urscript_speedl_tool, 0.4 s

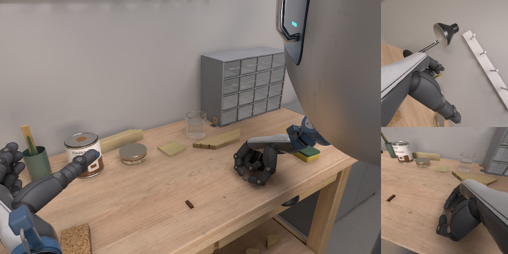R 167 523 679, -45 85 -28, -53 0 85, 9, tips 24 45 155, 25 89 157, 9 62 105, -14 57 94, -30 56 85. L -276 267 431, 11 -15 98, 99 0 -11, 136, tips 21 15 175, 30 -148 177, 6 -149 178, -18 -150 173, -40 -147 146. Camera 526, -1 44 90, 100 2 0

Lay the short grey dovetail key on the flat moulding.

speedl(in_tool([-0.004, 0.007, 0.016, 0.00, 0.00, 0.00]), a=5) # right
rq_move(236) # right
set_thumb([-0.001, -0.003, -0.001]) # right
set_index([0.000, 0.000, 0.000]) # right
set_middle([0.000, 0.000, 0.000]) # right
set_ring([0.000, 0.000, 0.000]) # right
set_little([0.000, 0.000, 0.000]) # right
speedl(in_tool([0.000, 0.001, -0.001, 0.00, 0.00, 0.00]), a=5) # left
rq_move(0) # left
set_thumb([0.000, 0.000, 0.000]) # left
set_index([0.000, 0.000, 0.000]) # left
set_middle([0.000, 0.000, 0.000]) # left
set_ring([0.000, 0.000, 0.000]) # left
set_little([0.000, 0.000, 0.000]) # left
